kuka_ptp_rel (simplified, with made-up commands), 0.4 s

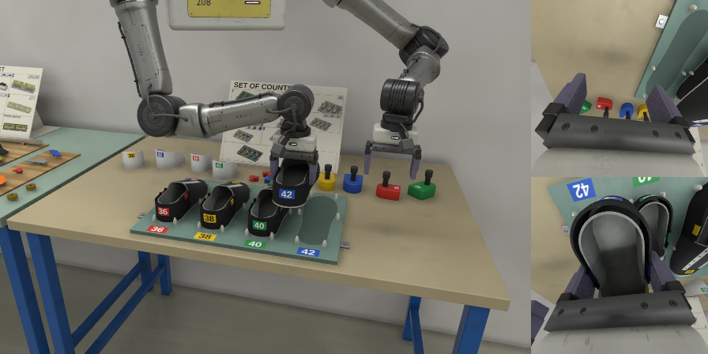R joints 19 -4 -60 92 15 -105 92, 333 101 157, 0 0 -100, -48 -87 0, 79. L joints 23 56 -52 110 52 -81 16, 391 321 175, 0 0 -100, -48 -87 0, 94. Torso joints 542. Base. Camera 1185 -203 538, -89 24 -39, 26 97 2

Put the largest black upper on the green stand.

R: PTP_REL {A1 5.69, A2 -5.78, A3 -6.93, A4 -19.81, A5 4.07, A6 13.63, A7 3.40}
R: GRIP(69.1)
